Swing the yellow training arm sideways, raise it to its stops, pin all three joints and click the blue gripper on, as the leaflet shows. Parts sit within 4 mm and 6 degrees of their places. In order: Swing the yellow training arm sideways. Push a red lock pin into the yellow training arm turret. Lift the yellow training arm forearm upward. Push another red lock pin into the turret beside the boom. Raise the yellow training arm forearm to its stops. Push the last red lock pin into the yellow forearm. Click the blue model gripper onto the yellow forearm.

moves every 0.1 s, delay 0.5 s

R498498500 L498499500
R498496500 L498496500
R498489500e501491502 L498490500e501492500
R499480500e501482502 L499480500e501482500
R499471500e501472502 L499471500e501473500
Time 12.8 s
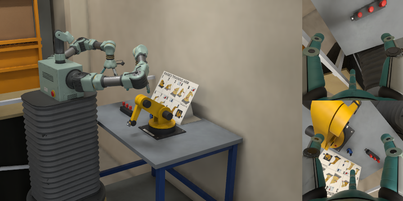C520 R482697850500600500436500577142t500418647i571541647m429541647e480662784 L427707931500600500564500423142t500582647i571459647m429459647e369652972

R498467500e501469502 L498467500e501470499
R498467500e500469503 L498467500e501470499
R498470500e501472503 L498471500e501473499
R499478501e501478502 L499478500e502479500
hold
R499495500
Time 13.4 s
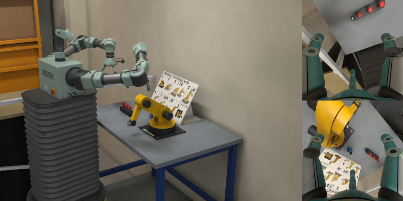C520 R482692850500600500436500577142t500418647i571541647m429541647e480657784 L427702931500600500564500423142t500582647i571459647m429459647e369647972

hold
hold
hold
hold
hold
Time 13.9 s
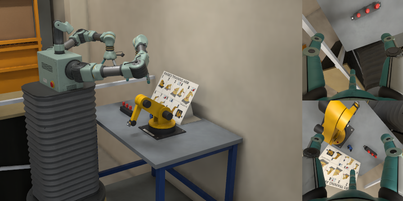C520 R482681850500600500436500577142t500418647i571541647m429541647e480646784 L427691931500600500564500423142t500582647i571459647m429459647e369636972

B499497500
B495489501
B490479502
R499499496 B486468503
B482459503
B478450504
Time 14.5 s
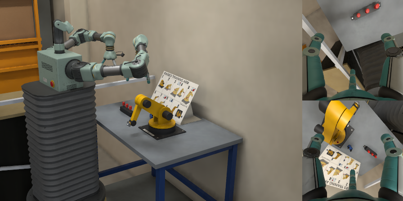C520 R482681850500600500436500577142t500418647i571541647m429541647e480646784 L427691931500600500564500423142t500582647i571459647m429459647e369636972

B475444505
B473439505
B471435505
B470433505
B470433506
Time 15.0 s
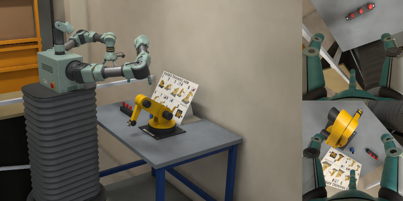C520 R485681839500600500436500577142t500418647i571541647m429541647e483646772 L429691920500600500564500423142t500582647i571459647m429459647e372636960

B471435506
B473439505
B475444504
B478451504
B482459504
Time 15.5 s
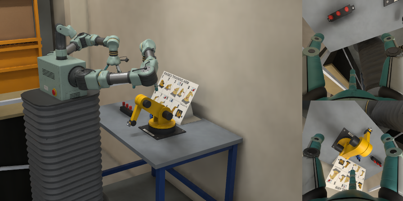C520 R493681812500600500435500576142t500418647i571541647m429541647e494646743 L437691893500600500565500424142t500582647i571459647m429459647e379636928

B486468503
B490478502
B495489501
hold
hold
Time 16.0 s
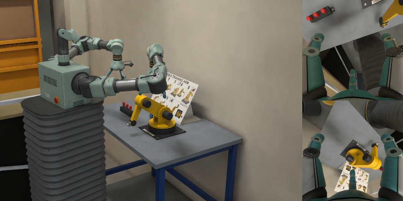C520 R504681780500600500433500574142t500418647i571541647m429541647e505646714 L446691859500600500567500426142t500582647i571459647m429459647e386636897

hold
hold
hold
L499498497
hold
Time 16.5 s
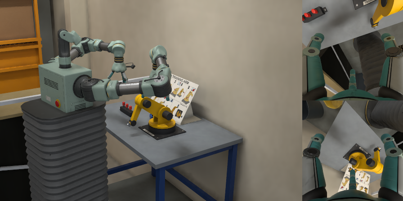C520 R507681770500600500433500574142t500418647i571541647m429541647e508646705 L448691849500600500567500426142t500582647i571459647m429459647e388636887

hold
hold
hold
hold
hold
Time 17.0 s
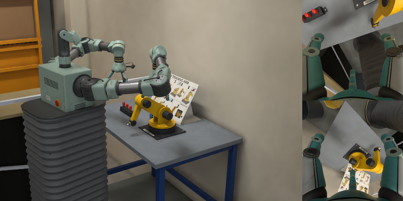C520 R507681770500600500433500574142t500418647i571541647m429541647e508646705 L448691849500600500567500426142t500582647i571459647m429459647e389636887

R498499502500503499500 L499500501500498500500t500494500i495503500m505503500
R496500508501507499500 L499502504499496500500t500488500i489506500m511506500
R492503524501512499500 L500504508499493499500t500488500i490506500m510506500
R489506542502515498500 L500506511498490499500t500491500i491505500m509505500
R485508558502517498500 L501508514498487499500t500494500i491506500m509506500
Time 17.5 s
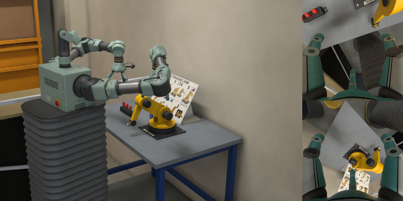C520 R507681771500600500433500574142t500418647i571541647m429541647e508646705 L448691850500600500567500426142t500582647i571459647m429459647e389636887

R483510566503518497500 L502511516498485499500t500495500i490506500m510506500
R482510569503518498500 L503512517498484499500t500495500i490506500m510506500
R482511569503518498500 L503511517498483499500t500494500i490505500m510505500
R482510568503519498500e495504569 L502511517497483499500t500493500i490505500m510505500
R482511568503519497500 L502510517497483499500t500492500i490506500m510506500
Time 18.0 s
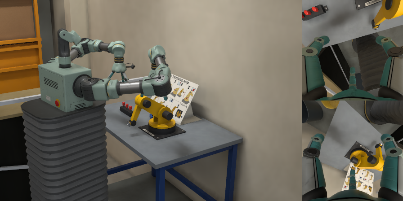C520 R506682777501600501441500581142t500418647i571541647m429541647e510647711 L449692851500600499572499431122t500569647i560465647m440465647e388638888

R483512567503518497500 L502511517498483499500t500491500i490506500m510506500
R484515564503517497500 L503511517498483499500t500491500i490506500m510506500
R489525547502513498500 L503511517498483499500t500491500i489506500m511506500
R494534526502508499500 L503512516497483499500t500491500i489506500m511506500
R502535504502502499500 L503511516498483499500t500488500i495503500m505503500
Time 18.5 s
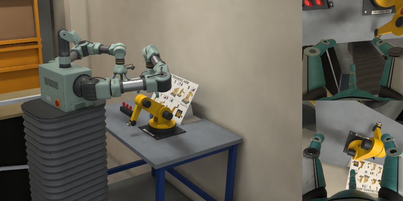C520 R499687805504600504464498593142t500418647i571541647m429541647e511651738 L450697858502600496586496449094t500560647i545474647m455474647e385643891

R507527489502497499500 L504511515498483499500t500488500i495503500m505503500
R511514482501492498500 L504511515498483499500t500487500i497502500m503502500
R512504479500488497500 L503511516498482499500t500497499i495503499m505503499
R513498480500485496500 L503511516497482499500t500488496i483510493m517510493
R514496480500483495500 L503511517498483499500t500497499i497502499m503502499
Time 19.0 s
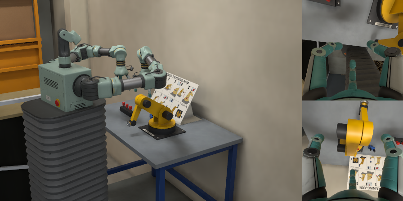C520 R494694828508600504485497599142t500418647i571541647m429541647e506655760 L452702865504600493595494470066t500548647i532481647m468481647e383649893

R516496481500482495500i498495502 L503511516498483499500t500488497i489506495m511506495
R517496481500482495500i497494502 L503511516498483499500t500501502i508495503m492495503
R519496482499482495500i497493503 L504511516498483499500
R520495484499482494500i496492503 L504511516498483499500
R521495486499481494500i496492503 L504511516498483499500
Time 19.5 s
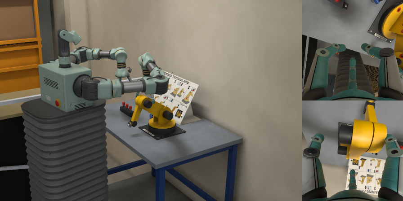C520 R497703824511599507478496597142t500418647i573545645m429541647e509660753 L453707872507599491600492495044t500533647i525486647m475486647e380654894

R521495487499482494500i495492503 L503511516497483499500
R522496489499482494500 L503511516497483499500
R523495490498482494500i495493503 L503511516498483499500
R524495492498482494500i495493503 L503512516498483499500
R525495494498482493500i494494503 L504511516498483499500
